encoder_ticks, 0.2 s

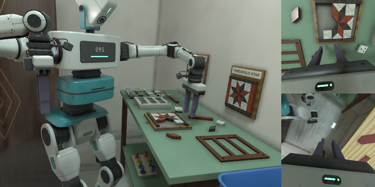R joints 128 83 -108 133 -73 101 -25, 300 -331 180, 0 0 -100, 97 -25 0, 33. L joints 99 49 -106 89 95 -86 101, 494 306 70, -6 7 -100, -88 47 9, 49. Torso joints 340. Base. Camera 905 -571 392, -63 74 -25, 75 66 6
3506,2987,814,3558,1215,3197,1767,33,3172,2600,843,3062,3132,1068,3198,49,340,0,0,2048

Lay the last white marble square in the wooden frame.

3508,2986,816,3557,1218,3200,1767,33,3171,2595,838,2955,3119,1077,3173,49,339,0,0,2048
